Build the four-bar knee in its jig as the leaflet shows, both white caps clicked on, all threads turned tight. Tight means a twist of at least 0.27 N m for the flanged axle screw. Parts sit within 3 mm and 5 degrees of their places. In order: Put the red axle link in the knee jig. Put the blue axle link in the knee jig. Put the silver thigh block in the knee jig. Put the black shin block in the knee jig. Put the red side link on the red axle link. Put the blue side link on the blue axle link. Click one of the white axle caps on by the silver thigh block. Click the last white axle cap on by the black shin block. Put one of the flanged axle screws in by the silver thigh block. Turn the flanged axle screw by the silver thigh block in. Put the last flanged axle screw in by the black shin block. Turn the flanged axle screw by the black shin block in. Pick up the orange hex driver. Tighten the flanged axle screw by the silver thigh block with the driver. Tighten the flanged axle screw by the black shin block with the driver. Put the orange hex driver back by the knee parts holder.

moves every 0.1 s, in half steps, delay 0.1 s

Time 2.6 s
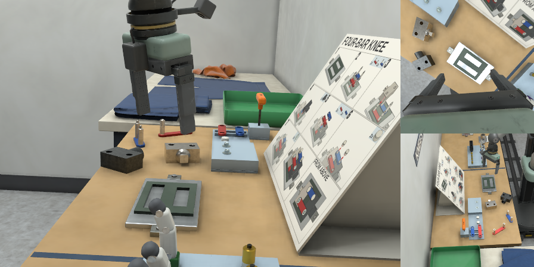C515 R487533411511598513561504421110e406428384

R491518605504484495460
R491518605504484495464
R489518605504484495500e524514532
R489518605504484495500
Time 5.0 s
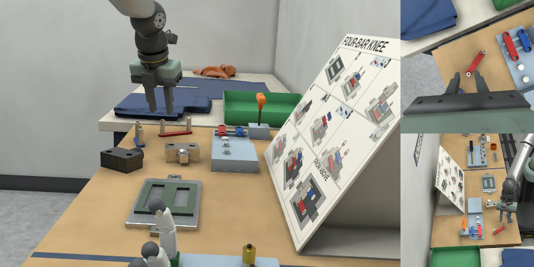C515 R478550512511594532594501466034e426452427

R499500502500500500500
hold
hold
hold
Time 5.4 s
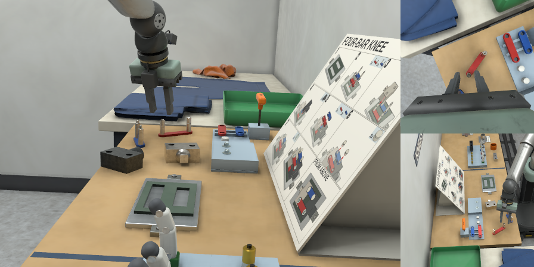C515 R478550513511594532594500467034e426453428

R503514499
R505530498
R504540500
R500542500
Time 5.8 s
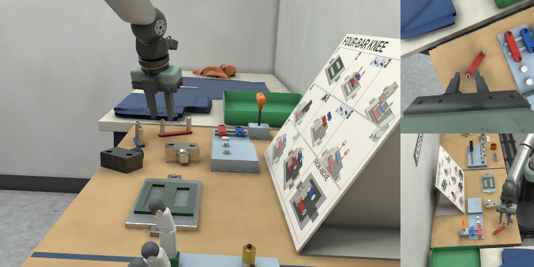C515 R478555513511594532594500466034e427454429

R500534500
R501522498
hold
hold
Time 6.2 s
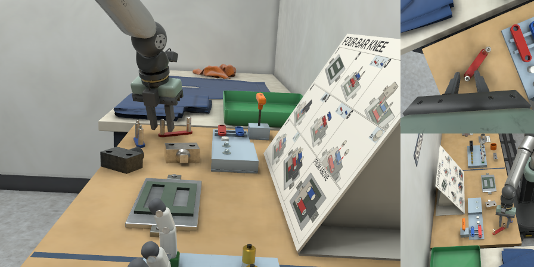C515 R478561512511594532594500467034e428457431

R500500500500500500466
hold
hold
hold
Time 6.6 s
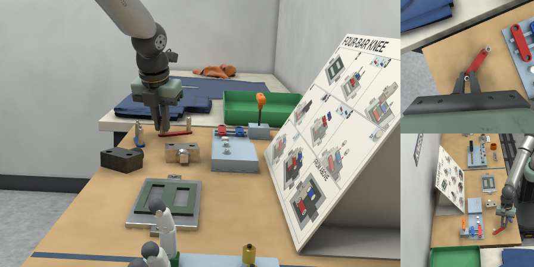C515 R478561512511594532594500467011e428457431

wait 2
R499476497500498500500
R500452496500494500500
R499434485500478500500
R500434472498462499500
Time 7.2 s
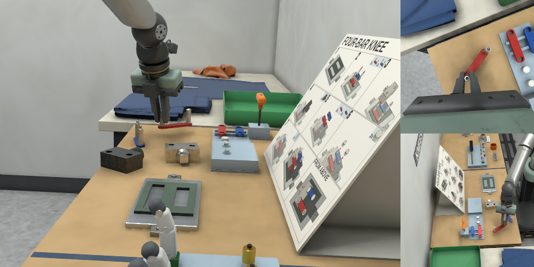C515 R478554512510594533596500471011e428455429

R501444464499454497500
R499464463499450497500
R499480461500448500500
R499488461500448500500
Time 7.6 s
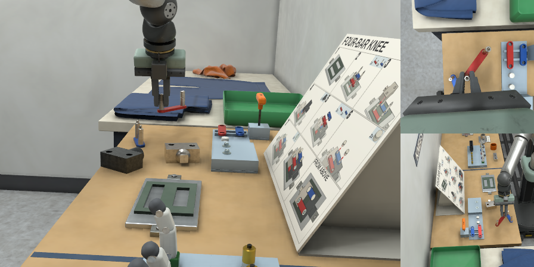C515 R478544504499594533600498507011e431449419

R499494461499450497500
R499496463499450497500
R499500461501450498500
R500504460501450498500
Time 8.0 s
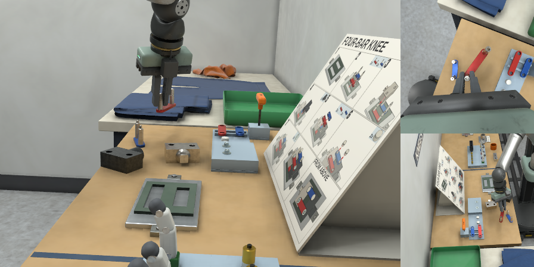C515 R478542495488594530590497544011e436449412

R500504460501448498500
R499506461500448500500
R500506460500450500500
R500506460501450498500
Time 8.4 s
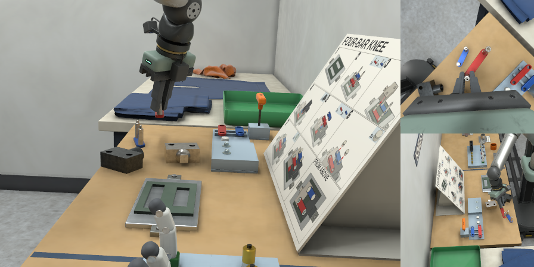C515 R478544486478594524565496576011e441450407

R500504460501450498500e520506480
R500506460501450498500e520508480
R503506458501450498500
R500506460501448498500
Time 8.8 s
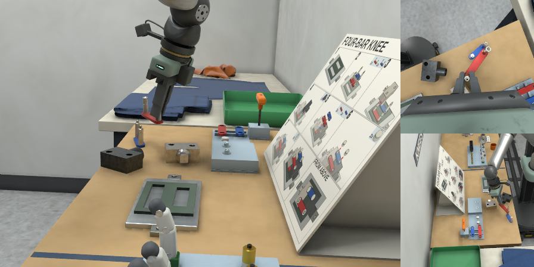C515 R478545477472595515531495595011e445451403

R502504460503448499500
R503504458503450499500
R503506458500450500500
R502506460500450500500
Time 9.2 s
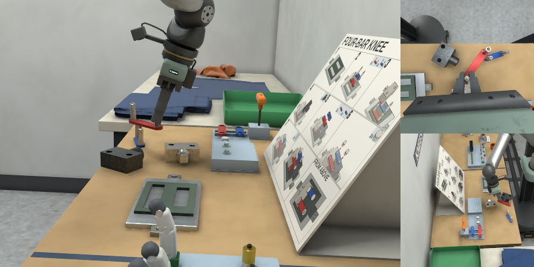C515 R478546467469595504492493599011e447452400

R503506458502450501500
R503506458502450501500e510502480
R504506459503450499500
R504506459503450499500
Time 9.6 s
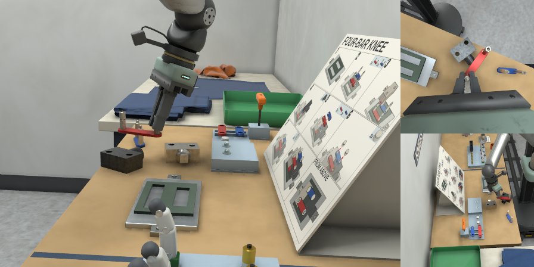C515 R479547459470595494459492591011e449453397

R503504458502450501500
R504504461502450501500
R504504459502450501500
R504504459500450500500e501496481
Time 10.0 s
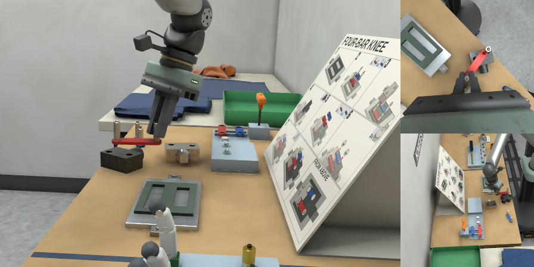C515 R480549449475595484424491564011e449451393

R506506460500450500500
R506506462501450503500
R504504461501448503500
R504506459502450501500
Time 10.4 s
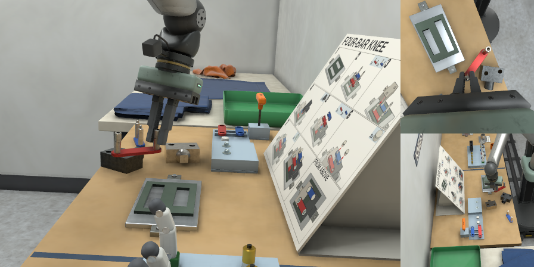C515 R481550440482595476405489530011e448450389

R506506462502450501500
R506504462499450502500e495492475
R506504462499450502500
R506506462501450503500
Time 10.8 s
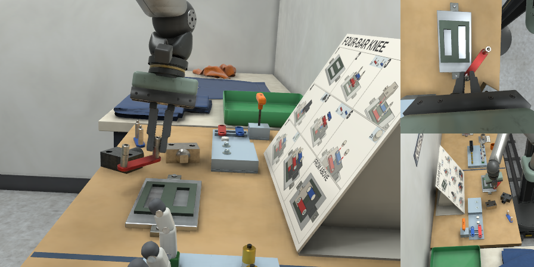C515 R482551431492595472401489491011e446448384

R505504463501450503500
R508504462499452502500
R506506466499456502500
R504506472499462502500
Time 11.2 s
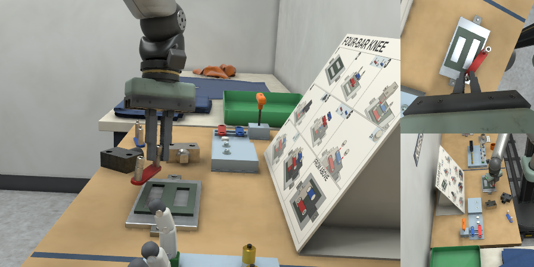C515 R484553423501596470412487455011e443445378

R503508480500472500500e496496482
R502510488500482500500
R501512492500490500500
R499510497500496500500
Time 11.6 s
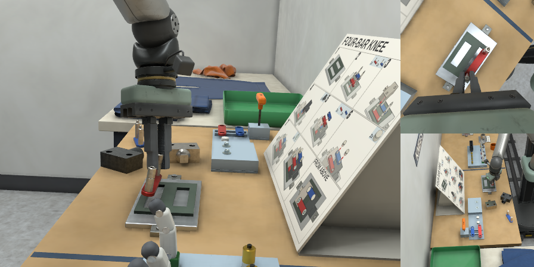C515 R484555419506596471422487439011e442444375

R501508498
hold
hold
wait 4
R503508499500498500500
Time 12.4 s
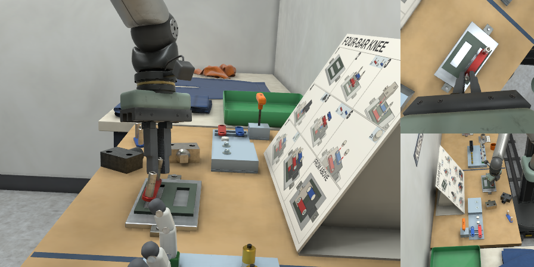C515 R484556419506596471423487438011e443445375

R503514499
R504510500
R506504502498500499500
R505502504
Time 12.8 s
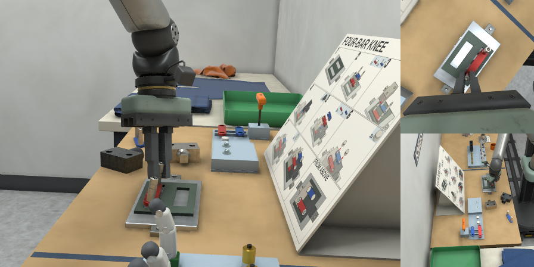C515 R485558418507596471423487438011e444446375

R503500503501500498500
R501500503502500494500
R501500503502500488500
R501500503501500485500
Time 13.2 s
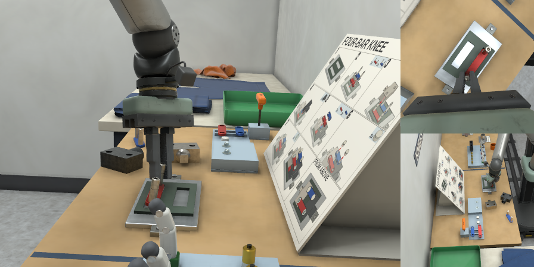C515 R485559419508595471423488438011e444446375

R499500502504498484500
R501498503503498486500
R501500503502500488500
R499502502
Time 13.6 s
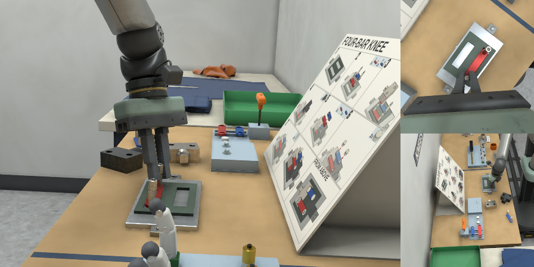C515 R485559419518594473422497437011e440443377

R500504500501500496500
R500504500
R498504499
hold
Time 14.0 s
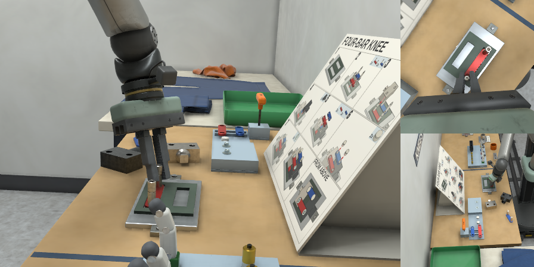C515 R485559419522594473422500438011e439442378

hold
R498504499500500500513
hold
hold
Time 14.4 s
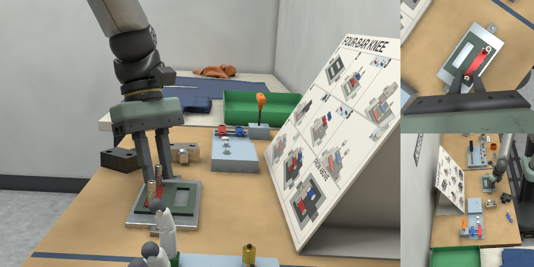C515 R485560419522594473422501437024e439442378

hold
R500496500
R500490500
R499474504500498500500
R498456512500494500500
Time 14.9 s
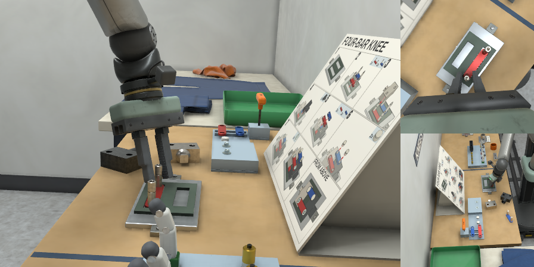C515 R485559419522594473422500437024e438441378

R492454538500486500500e479488499
R484466571502472501500e497498509
R481480593501462503500e511506523
R477490602499458502500e521514531
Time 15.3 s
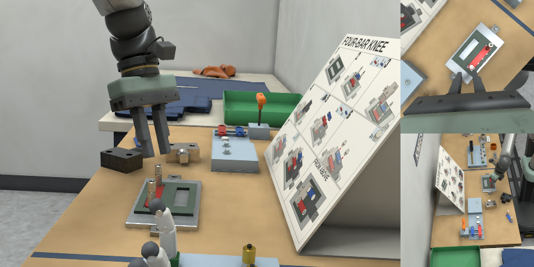C515 R483550427525594477430501428024e434439378

R476498606501456503510
R476498604501458503500
R476498604502458501500
R474498605502458501500e528528540
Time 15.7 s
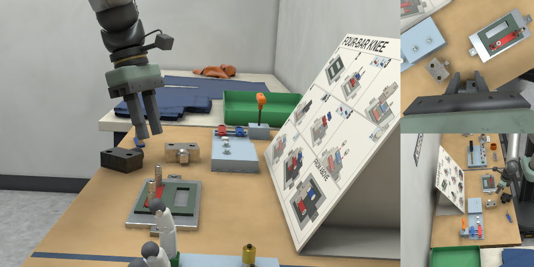C515 R478548450529595486457499410034e439443386

R474498605501458503500
R476498604501456503500
R474496605501456503500
R474496604501458503500e524538551
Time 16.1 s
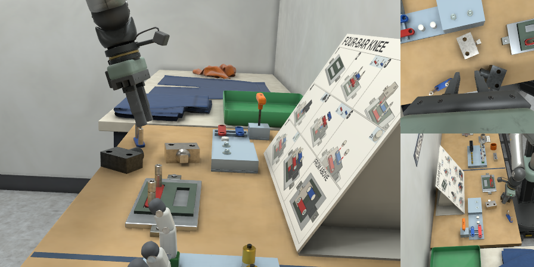C515 R472548474531595496489500401034e445450397

R475498595502462501500e521538548
R481498580502468501500
R484502560500476500500
R490508539500484500500
